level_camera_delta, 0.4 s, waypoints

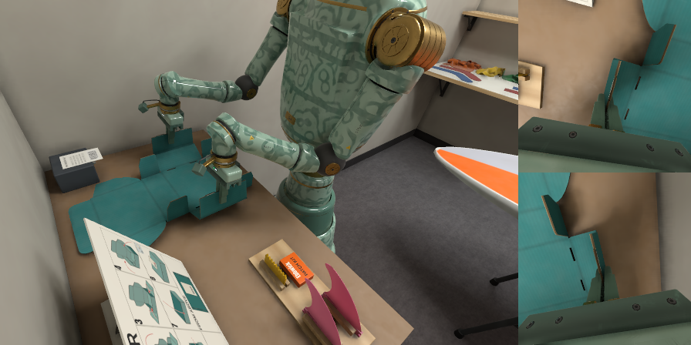R -282 553 853, -10 99 1, -60 -7 79, 2. L -63 550 560, -4 99 -10, -61 6 79, 2. Base. Camera 1422, 5 62 78, 100 -8 0

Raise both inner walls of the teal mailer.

R529472462503499503498 L471471539496499497498 B500500500
